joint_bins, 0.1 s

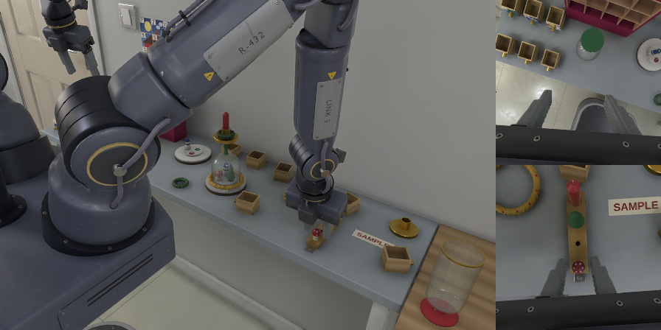R joints 26 41 -8 118 4 -6 -41, 417 -352 44, 34 1 -94, 4 -100 0, 33. L joints -5 1 -22 124 -29 37 14, 369 344 259, 26 6 -96, 23 -97 0, 72. Torso joints 507. Base. Camera -190 -594 556, 71 50 -50, 59 -81 3

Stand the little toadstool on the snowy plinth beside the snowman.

128 129 128 128 128 126 128 76 128 128 128 128 128 128 128 167 128 128 128 128
